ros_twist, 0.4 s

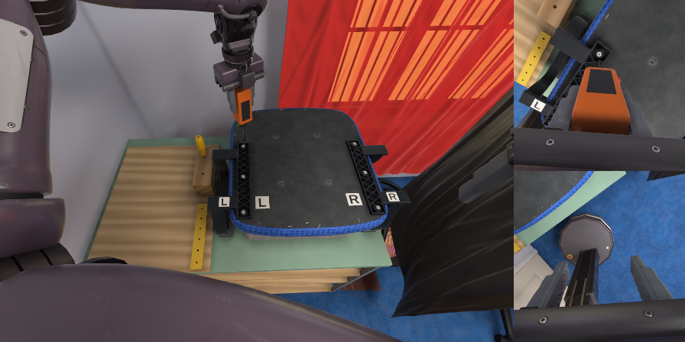R 322 -218 608, 1 0 -100, -17 -99 0, 69. L 596 207 434, 0 -1 -100, 75 -66 0, 42. Base. Head 17 55. Camera 126 21 845, 55 17 -82, 29 -96 0

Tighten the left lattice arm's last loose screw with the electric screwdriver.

right_twist: {linear: {x: 0.001, y: 0.000, z: 0.000}, angular: {x: 0.00, y: 0.00, z: 0.00}}
right_gripper: {position: 0.069}
left_twist: {linear: {x: 0.009, y: 0.010, z: -0.012}, angular: {x: 0.00, y: 0.00, z: 0.00}}
left_gripper: {position: 0.032}
cmd_vel: {linear: {x: 0.000, y: 0.000}, angular: {z: 0.000}}
head: {pan: 0.00, tilt: 0.00}
